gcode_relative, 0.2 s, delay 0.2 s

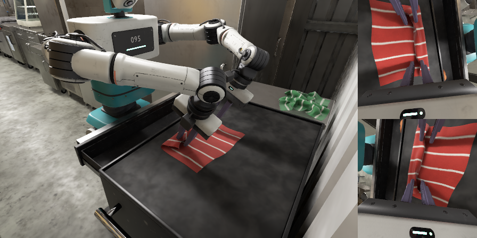R 482 -129 992, -42 20 -88, 90 0 -43, 22. L 492 20 994, -40 -18 -90, -92 7 39, 20. Base. Camera 780 -538 1382, -52 67 -53, 79 61 0

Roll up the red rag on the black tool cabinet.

T1 G91 G1 X0.8 Y0.6 Z9.2 A0.0 B-4.5 C0.1 S26.7
T2 G91 G1 X0.1 Y0.1 Z7.9 A-0.5 B-3.5 C1.4 S26.3
